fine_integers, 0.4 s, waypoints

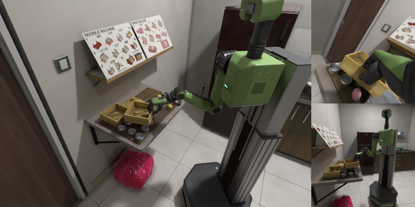R 498 -180 136, 40 3 -92, 91 -11 39, 2, tips 16 39 123, 21 58 126, 4 53 125, -13 50 121. Base. Camera 565 704 828, -8 -82 -57, -99 11 -1
49817,-18014,13590,21223,19097,4657,164,1645,3879,12315,2091,5758,12582,359,5329,12488,-1269,4988,12122,0,0,0

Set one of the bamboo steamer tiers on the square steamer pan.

49818,-18040,13780,21169,19062,4694,0,1768,7244,10443,1895,3284,11366,474,4211,11873,-1160,4436,11921,2,0,-1678
